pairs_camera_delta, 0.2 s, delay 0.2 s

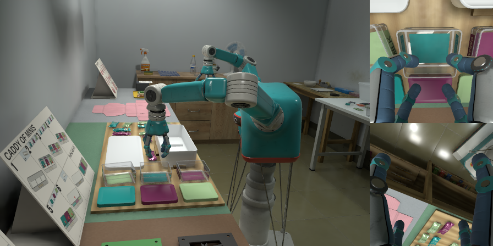R 133 -231 1885, -6 95 29, -12 28 -95, 126, tips 0 -73 123, 72 0 123, 0 72 123, -72 0 123. L -102 106 1084, -4 95 29, 57 -22 79, 53, tips 0 35 122, 31 0 122, 0 -31 122, -31 0 122. Base. Camera 1323, 5 -95 -30

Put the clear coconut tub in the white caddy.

R: position x=-1 y=+0 z=+0 rotation rx=+0.2 ry=+0.1 rz=+0.0 | L: position x=-3 y=+32 z=+7 rotation rx=+0.0 ry=-0.1 rz=+0.1 grip=+5 thumb thumb_x=+0 thumb_y=+1 thumb_z=+1 index index_x=+5 index_y=+0 index_z=+1 middle middle_x=+0 middle_y=-5 middle_z=+1 ring ring_x=-5 ring_y=+0 ring_z=+1 | base forward=+0 left=+0 turn_left=+0.0
